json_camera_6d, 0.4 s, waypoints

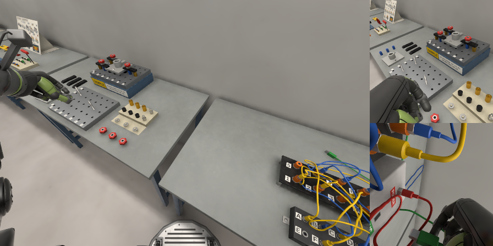R 747 292 374, 79 62 2, 50 -65 57, 5, tips 18 33 106, 19 59 108, 6 45 63, -11 43 56, -22 42 51. L -364 -84 452, 36 37 86, 65 57 -51, 11, tips 17 -29 106, 17 -66 107, 7 -44 74, -10 -40 66, -21 -39 59. Base. Head 0 48. Camera 619, 0 -67 -74
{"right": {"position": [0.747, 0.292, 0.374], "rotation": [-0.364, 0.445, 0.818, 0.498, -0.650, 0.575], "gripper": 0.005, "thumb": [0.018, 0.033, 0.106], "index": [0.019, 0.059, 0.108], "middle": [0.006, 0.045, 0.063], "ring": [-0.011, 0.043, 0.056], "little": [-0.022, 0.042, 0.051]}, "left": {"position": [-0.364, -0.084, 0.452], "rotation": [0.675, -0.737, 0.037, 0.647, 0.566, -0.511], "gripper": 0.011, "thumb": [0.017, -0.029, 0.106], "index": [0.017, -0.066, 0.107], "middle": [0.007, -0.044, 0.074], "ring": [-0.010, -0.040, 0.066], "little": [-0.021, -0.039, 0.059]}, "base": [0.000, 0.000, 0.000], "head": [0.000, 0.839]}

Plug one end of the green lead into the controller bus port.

{"right": {"position": [0.747, 0.303, 0.387], "rotation": [-0.364, 0.450, 0.815, 0.495, -0.648, 0.579], "gripper": 0.000, "thumb": [0.018, 0.038, 0.103], "index": [0.020, 0.051, 0.103], "middle": [0.006, 0.045, 0.063], "ring": [-0.011, 0.044, 0.055], "little": [-0.022, 0.042, 0.051]}, "left": {"position": [-0.364, -0.085, 0.453], "rotation": [0.674, -0.737, 0.038, 0.647, 0.565, -0.512], "gripper": 0.011, "thumb": [0.017, -0.029, 0.106], "index": [0.017, -0.066, 0.107], "middle": [0.007, -0.044, 0.074], "ring": [-0.010, -0.040, 0.065], "little": [-0.022, -0.039, 0.059]}, "base": [0.000, 0.000, 0.000], "head": [-0.001, 0.837]}
